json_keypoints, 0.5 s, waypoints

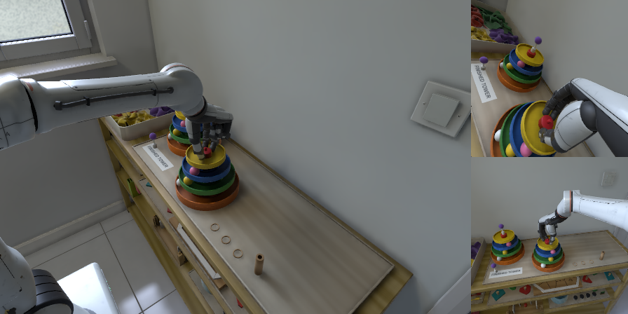R 568 179 167, 0 0 -100, 87 50 0, 28, tips 21 41 176, 34 90 177, 9 91 178, -14 60 80, -31 60 72. Base. Camera 215 -412 663, 50 62 -61, 79 -61 2
{"arm": {"points": [567.8, 179.1, 287.0, 546.9, 167.0, 167.1, 588.2, 190.9, 167.0], "thumb": [21.1, 41.3, 176.4], "index": [33.5, 90.0, 177.2], "middle": [8.8, 90.7, 177.8], "ring": [-14.1, 60.4, 79.8], "little": [-31.1, 59.8, 72.4]}, "base": [0.0, 0.0, 0.000]}

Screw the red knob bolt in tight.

{"arm": {"points": [568.3, 181.2, 286.1, 551.7, 181.0, 166.0, 585.6, 181.2, 166.1], "thumb": [23.0, 57.9, 172.3], "index": [32.6, 84.0, 176.2], "middle": [8.3, 81.9, 174.8], "ring": [-14.3, 60.7, 79.3], "little": [-30.2, 59.0, 72.4]}, "base": [-0.5, 0.2, 0.000]}
